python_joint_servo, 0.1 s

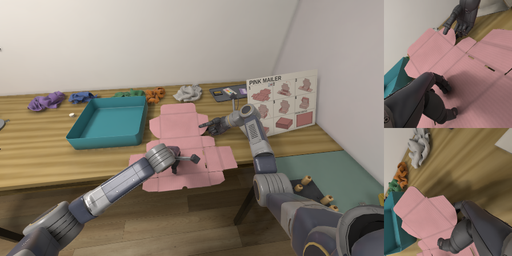R joints 20 49 -12 48 56 -79 58, 660 -165 72, 5 97 -22, 59 -21 -78, 57, tips 15 12 124, 23 84 125, 7 83 125, -10 40 67, -21 39 60. L joints 18 48 -77 92 19 -78 53, 502 -15 17, -1 -1 -100, -98 22 1, 42, tips 15 -17 125, 23 -73 124, 6 -73 124, -10 -40 66, -21 -39 59. Torso joints 537. Base. Head -10 43. Camera 112 -15 603, 71 -13 -69, -18 -98 0
right.servo_j([0.355, 0.859, -0.212, 0.833, 0.979, -1.386, 1.005])
right.gripper.move(0.057)
right.move_thumb(0.015, 0.012, 0.124)
right.move_index(0.023, 0.084, 0.125)
right.move_middle(0.007, 0.083, 0.125)
right.move_ring(-0.010, 0.040, 0.067)
right.move_little(-0.021, 0.039, 0.060)
left.servo_j([0.314, 0.844, -1.345, 1.605, 0.338, -1.357, 0.920])
left.gripper.move(0.042)
left.move_thumb(0.015, -0.017, 0.125)
left.move_index(0.023, -0.073, 0.124)
left.move_middle(0.006, -0.073, 0.124)
left.move_ring(-0.010, -0.040, 0.066)
left.move_little(-0.021, -0.039, 0.059)
torso.move(0.537)
base.move(0.000, 0.000, 0.000)
head.move(-0.181, 0.758)

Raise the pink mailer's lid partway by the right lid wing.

right.servo_j([0.373, 0.811, -0.189, 0.908, 1.015, -1.382, 0.943])
right.gripper.move(0.055)
right.move_thumb(0.015, 0.011, 0.124)
right.move_index(0.024, 0.081, 0.125)
right.move_middle(0.006, 0.082, 0.125)
left.servo_j([0.310, 0.833, -1.356, 1.575, 0.343, -1.346, 0.915])
left.gripper.move(0.045)
left.move_thumb(0.015, -0.017, 0.124)
left.move_index(0.024, -0.077, 0.126)
left.move_middle(0.007, -0.078, 0.126)
left.move_little(-0.021, -0.039, 0.060)
torso.move(0.536)
head.move(-0.182, 0.758)
